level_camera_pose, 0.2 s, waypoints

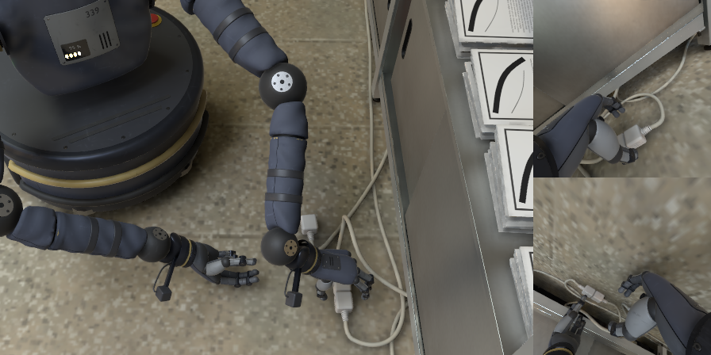R -15 1194 596, 100 -6 2, 6 100 2, 56, tips 15 11 124, 24 82 125, 6 83 125, -10 40 66, -21 39 60. L 183 1202 544, 20 98 -4, -98 20 -2, 70, tips 15 -4 125, 23 -89 126, 6 -88 125, -10 -40 66, -21 -39 59. Camera 1273, 1 82 57, 100 -2 0
R496799399600494502506600502056t500500500i500500500m500500500r500500500l500500500 L546801386520598496402520498070t500500500i500500500m500500500r500500500l500500500

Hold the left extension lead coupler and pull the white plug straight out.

R496799399600494502506600502057m500499500 L547807387520598496402520498062t500497500i500504500m501505500l500500501
